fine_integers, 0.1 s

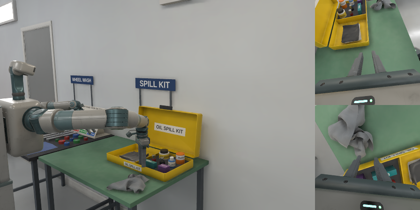R 542 -482 100, 2 5 -100, 46 89 5, 47. L 576 86 193, 10 -67 -73, -100 -6 -7, 31. Base. Camera -503 -1559 697, 73 66 -16, 67 -74 -1
54173,-48203,10009,7411,30410,787,4726,57607,8610,19305,18493,-17829,7943,3149,0,0,0

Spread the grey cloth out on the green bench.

53295,-50564,8896,5562,30926,117,4726,57075,10858,19702,18214,-17571,7974,3149,-4,1,2
